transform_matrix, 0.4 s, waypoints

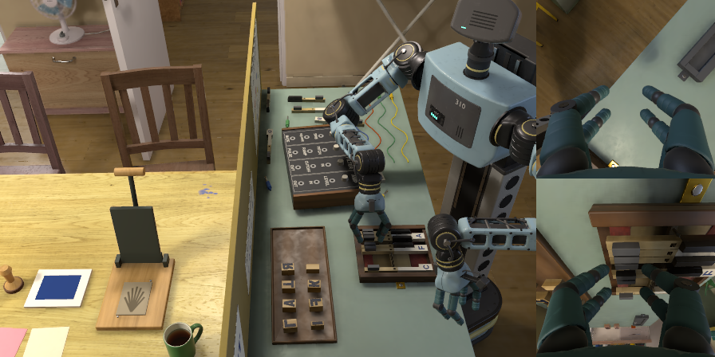R 428 81 65, 19 38 -91, -87 48 2, 41, tips 19 -29 131, 19 29 131, -19 28 131, -19 -28 131. L 421 429 131, -10 39 -92, 98 20 -2, 42, tips 19 29 130, 19 -29 131, -19 -29 131, -19 29 131. Base. Camera 1141 909 1264, -32 -67 -67, -88 47 -4
right matrix: -0.446 -0.875 0.189 0.428 -0.788 0.484 0.381 0.081 -0.424 0.021 -0.905 0.065; gripper: 0.041; thumb: 0.019 -0.029 0.131; index: 0.019 0.029 0.131; middle: -0.019 0.028 0.131; ring: -0.019 -0.028 0.131
left matrix: -0.180 0.979 -0.095 0.421 0.900 0.203 0.387 0.429 0.398 -0.016 -0.917 0.131; gripper: 0.042; thumb: 0.019 0.029 0.130; index: 0.019 -0.029 0.131; middle: -0.019 -0.029 0.131; ring: -0.019 0.029 0.131
base: 0.000 0.000 0.000

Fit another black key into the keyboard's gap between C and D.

right matrix: -0.601 -0.759 0.251 0.434 -0.690 0.651 0.317 -0.037 -0.404 0.017 -0.915 0.118; gripper: 0.042; thumb: 0.019 -0.028 0.131; middle: -0.019 0.029 0.131; ring: -0.019 -0.029 0.131
left matrix: -0.180 0.979 -0.095 0.421 0.900 0.203 0.387 0.428 0.398 -0.016 -0.917 0.131; middle: -0.019 -0.030 0.131
